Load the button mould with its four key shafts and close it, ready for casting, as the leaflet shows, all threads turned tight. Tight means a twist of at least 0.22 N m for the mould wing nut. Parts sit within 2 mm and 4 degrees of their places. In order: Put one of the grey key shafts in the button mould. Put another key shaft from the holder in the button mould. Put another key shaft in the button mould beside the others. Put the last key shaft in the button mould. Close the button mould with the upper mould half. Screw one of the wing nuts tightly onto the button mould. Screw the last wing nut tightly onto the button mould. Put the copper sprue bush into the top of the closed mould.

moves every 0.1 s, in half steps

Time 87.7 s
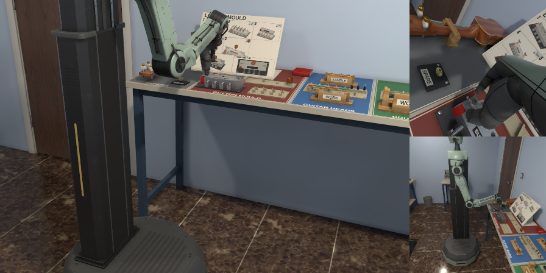C524 R502624723500600500481500598023t520527648i520586650m508552589r487548580e469594626

R509490489
R505496494
hold
R500500500
hold
R507500498
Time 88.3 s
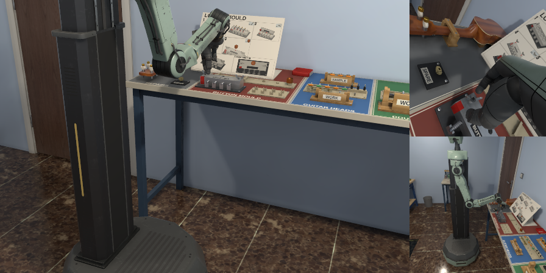C524 R504623722500600500481500598023t520527648i520585650m508552590r487548580e469594626

R518500494
R524500487
R526500475
R517502465
R499500457
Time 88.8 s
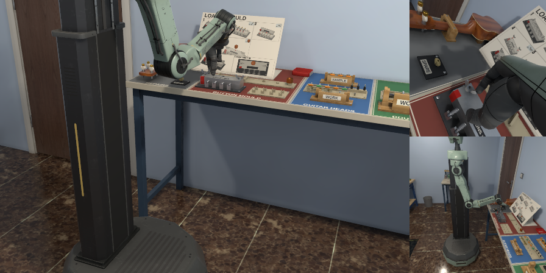C524 R509623717500600500481500598023t520527648i520586650m508552590r487548580e470594624

R480500462
R465500473
R458502491i501496500
R457502513
R468502531
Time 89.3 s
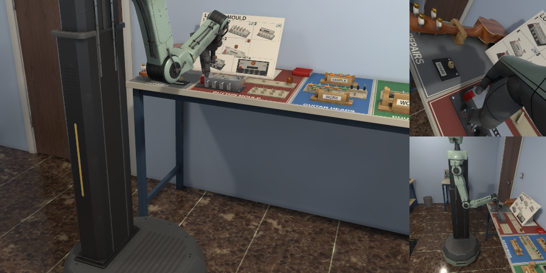C524 R501623712500600500481500598021t520527648i520582650m508552590r487548580e464596618

R485502542
R505500544500500500500
R527500536i499504501
R540500518i499505501
R544500498i498505500
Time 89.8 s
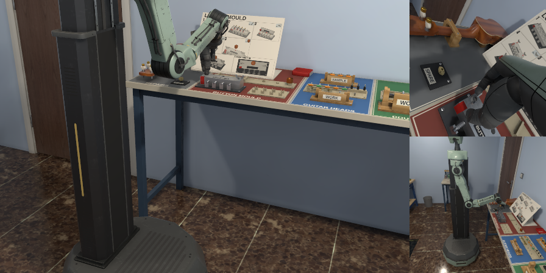C524 R503623721500600500481500598022t520527648i520584650m508552590r487548580e469594625

R539500478
R525500464
R505500457
R484500457i500496500
R466500472i500495500
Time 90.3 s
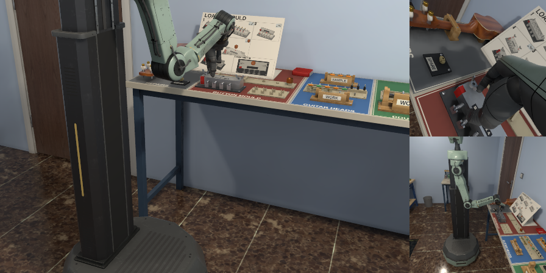C524 R508623713500600500481500598025t520527648i519590650m508552590r487548580e468595620

R457502489i500493499
R457502511
R465502528i500496499
R483500541i499500500
R504500545i499502501
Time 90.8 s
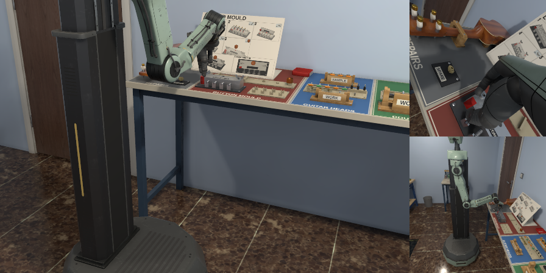C524 R499624716500600500481500598020t520527648i520580649m508552590r487548580e465596620

R524500536i499504501
R540500521i499505501
R544500501i499505501
R541500480i499504500
R525500464i499502500
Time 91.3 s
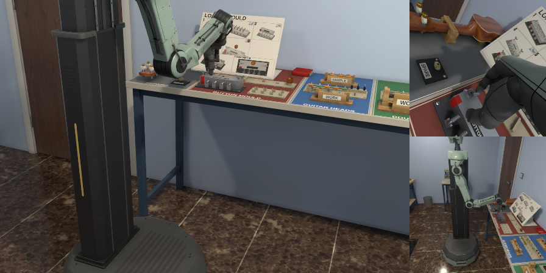C524 R508624720500600500481500598023t520527648i519587650m508552590r487548580e470594625

R506500455
R485500459i500497500
R468502470i500495499
R458502488i500494499
R457502508i500494499
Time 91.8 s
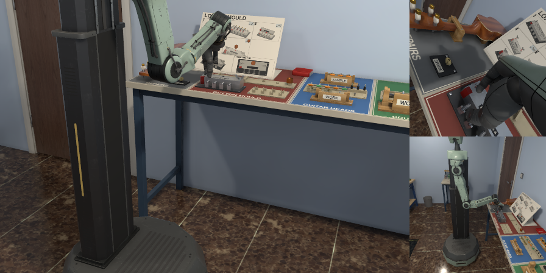C524 R504624711500600500482500598023t520527648i519587650m508552590r487548580e465596618

R465500526i500495500
R479502540
R501502545i499501500
R524500539i499504500
R539500522i499506501
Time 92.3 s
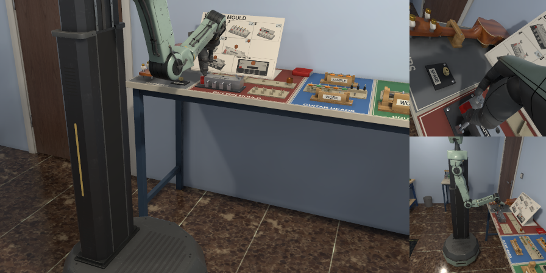C524 R501624720500600500481500598020t520527648i520579649m508552590r487548580e467595624

R544500503i498507501
R541498482i498505501
R528500464
R509500455
R487500457i500497499
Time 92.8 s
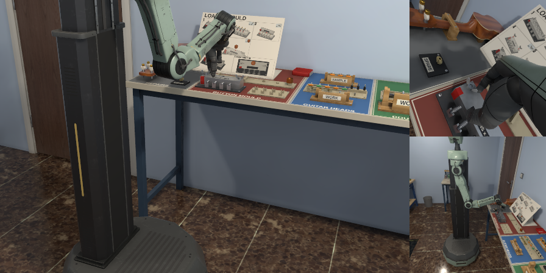C524 R509624715500600500481500598025t520527648i519590651m508552590r487548580e469594622

R473500470i500495499
R469502484i500494499
R475502495i500495499
R487500500i500496499
R496500502
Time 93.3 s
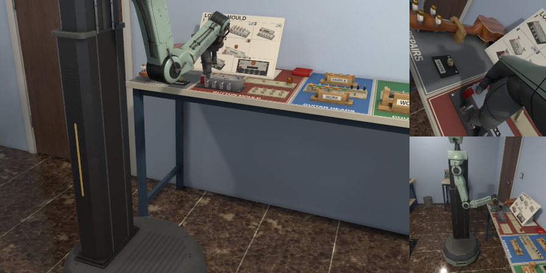C524 R503624711500600500482500598022t520527648i520583649m508552590r487548580e465596617

hold
hold
R482502509i499501500
R470502519i499502501
R476502532
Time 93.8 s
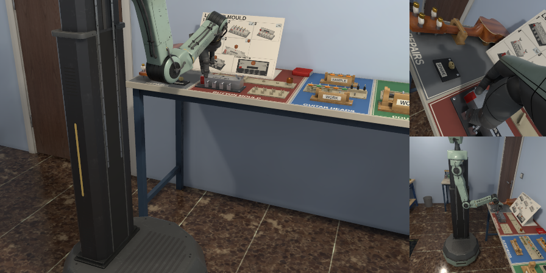C524 R500624713500600500482500598021t520527648i520582649m508552590r487548580e464596618

R489502541i499504501
R510500540
R528500532i499505500
R538500517
R540500500
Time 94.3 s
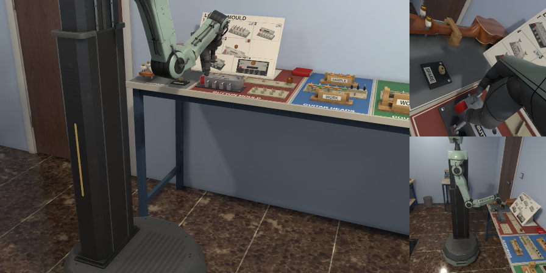C524 R503625721500600500481500598023t520527648i520585650m508552590r487548580e468594625

R534498482
R523500470
R512500468i499498500
R502500473
R497500482i500495500
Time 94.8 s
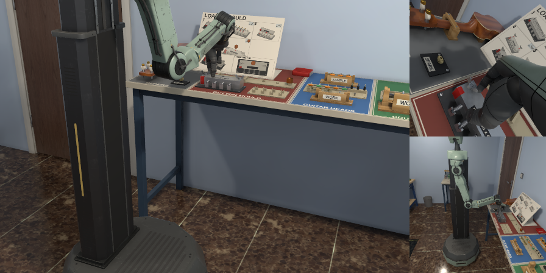C524 R509624715500600500481500598025t520527648i519590650m508552590r487548580e469595622

R495500488i500494500
Ri500492500
hold
Ri501492499
hold
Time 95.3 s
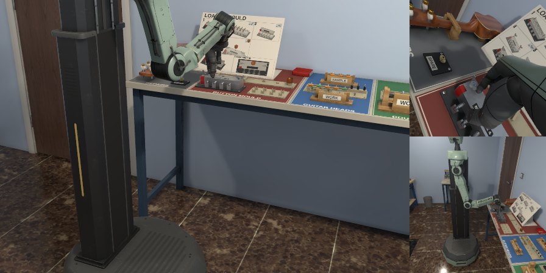C524 R508624714500600500482500598024t520527648i519587651m508552590r487548580e468595621

R497500497i501493498
Ri500493498
hold
R495500496i500495499
R492500494
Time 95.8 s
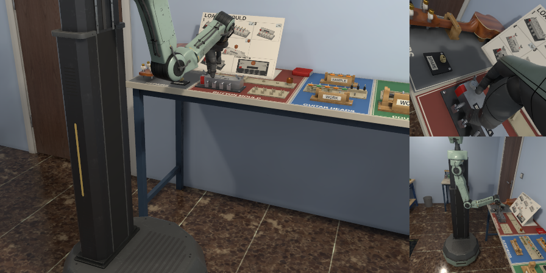C524 R508625713500600500482500598022t520527648i520584650m508552590r487548580e468595621

R491500492
hold
Ri500497500
hold
Ri500497500
Ri500498499
hold
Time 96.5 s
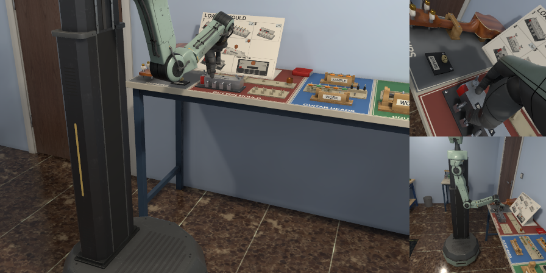C524 R508625712500600500482500598022t520527648i520583650m508552590r487548580e467595620

R494500498
R491498495i500499500
R488498495
R490500497
Ri500498500
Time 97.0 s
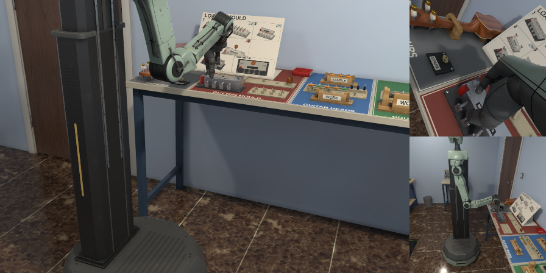C524 R507624712501600500482500598022t520527648i520585650m508552590r487548580e467596619

hold
Ri500499500
R499498502
R506496508
R511486509
R510470506
R527468502500504500500i500501500
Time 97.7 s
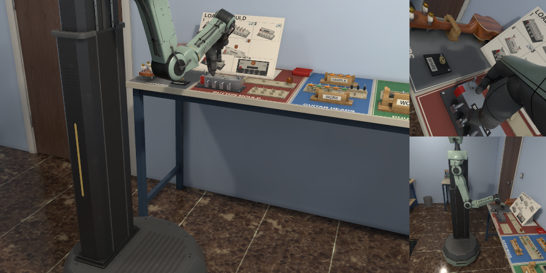C524 R509621713500600500481500598022t520527648i520584650m508552590r487548580e469595622

R554476501500510500500
R578486504500518500500
R595494505500524500500
R603498506500528500500
R604498504500532500500
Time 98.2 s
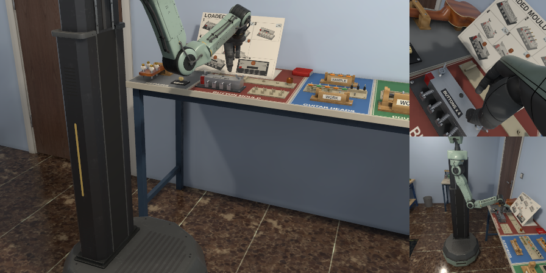C524 R531618714499600500499500600023t520527648i520585650m508552590r487548580e479591627

R604498504500532497500
R604498504500532497500
R604500504500532497500
R607500504500532497500
R604498504501530498500
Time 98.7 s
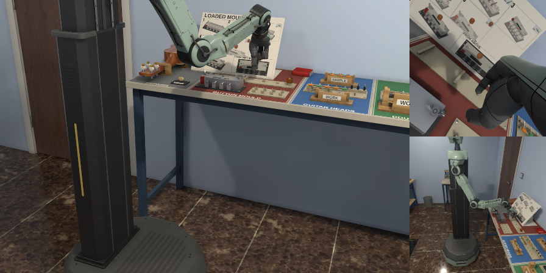C524 R559618715499600499529501596023t520527648i520585650m508552590r487548580e492584633

R604498504501530498500
R604500504500532497500
R603498506500532497500
R593500505500528497500
R584502503500526497500
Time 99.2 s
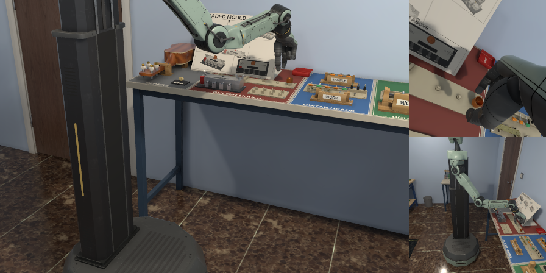C524 R587617717499600499555501584023t520527648i520585650m508552590r487548580e507572639

R566512503501518496500
R543524502
R521530500500502497500
R507526501
R502518501
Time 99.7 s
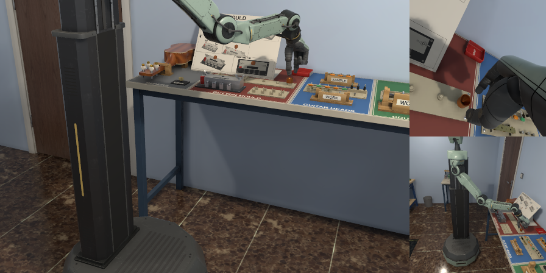C524 R598623717500600499562501579023t520527648i520585650m508552590r487548580e513566642

hold
hold
hold
R497502500
R494510508502500501500
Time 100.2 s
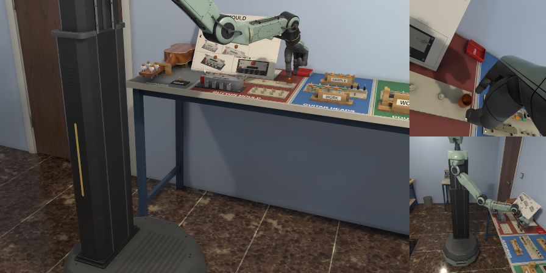C524 R598624717500600499562500579023t520527648i520585650m508552590r487548580e512566642

R490520512
R491526511
R494528508
R497522503
R500516500
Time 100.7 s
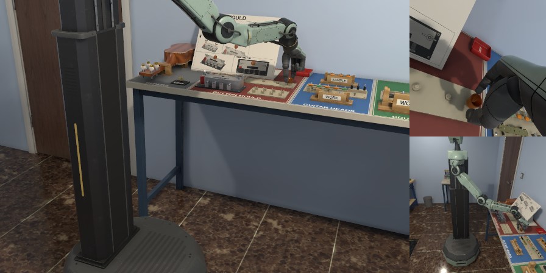C524 R596631719500600500561500579023t520527648i520585650m508552590r487548580e512566643

hold
hold
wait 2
Rt500503500i500496500
Rt500504500i501495500
Ri501495500
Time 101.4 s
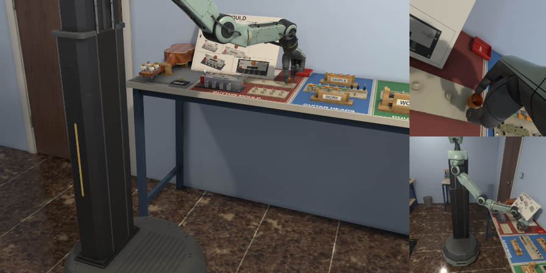C524 R596632719500600500562500579019t520529648i520582650m508552590r487548580e512566643

Rt500503500i501495500
Rt500503500i500495500
Rt500503500i499500500
Rt500503500
Rt500503500
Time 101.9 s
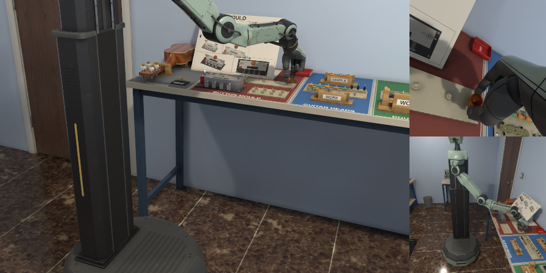C524 R596631719500600500561500579014t520533648i520580650m508552590r487548580e512566643

Rt500504500
Rt500504499i501493498m500500499
Rt501512497i503483496m500500497r500500497
Rt502521493i504475492m500499496r500500496
R500492500t502523492i504475492m500500496
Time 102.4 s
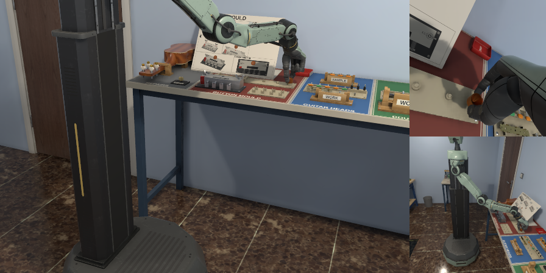C524 R596632719500600500562500579010t520535648i521578650m508552587r487548577e512566643

R498476499t502524492m500500496r500500496
R497454500m500500496
R493434499m500500496r500500497
R473438498m500500496r500501497
R442462498
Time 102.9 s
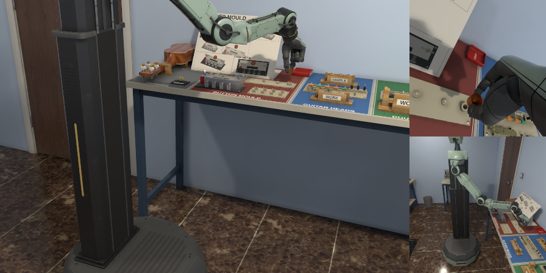C524 R594619719500600500562500579010t519536648i521578650m508552581r487549572e510568642

R418482498m500500496r500501497
R402494498
R393500499m500501497r500501497
R392502497
R390502496
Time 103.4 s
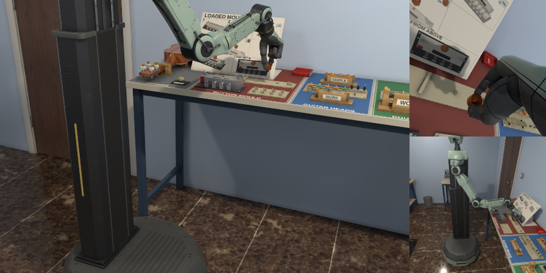C524 R568617719501600500562499579010t519536648i521578650m509553576r487550568e491583636

R390504496m500501499r500502499
R389504498
R391502499
R395502497
R403504497
